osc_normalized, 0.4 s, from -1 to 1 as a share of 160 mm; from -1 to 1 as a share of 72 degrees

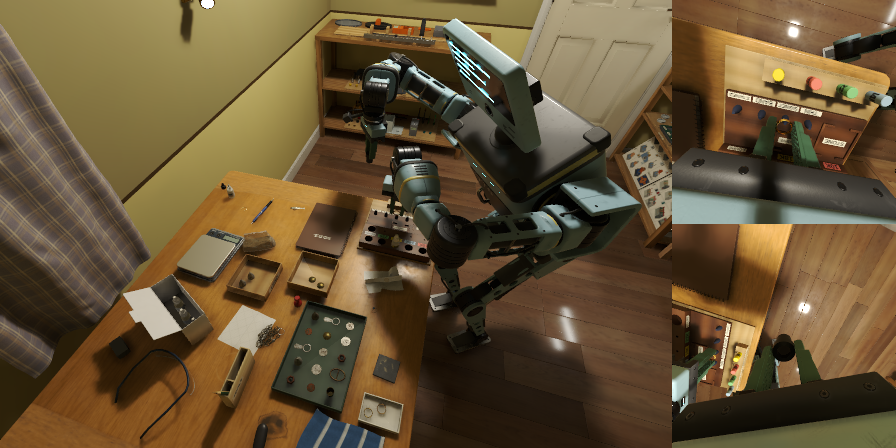R 445 -266 161, 1 -1 -100, 1 -100 1, 29. L 408 -73 53, 1 0 -100, -85 53 -1, 22. Base. Camera 806 665 843, -17 -67 -72, -97 25 0

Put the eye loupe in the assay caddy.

[0.000, 0.000, 0.000, 0.000, 0.000, 0.000, 0.54, -0.008, -0.006, -0.123, 0.000, 0.000, 0.000, 0.71, 0.000, 0.000, 0.000]
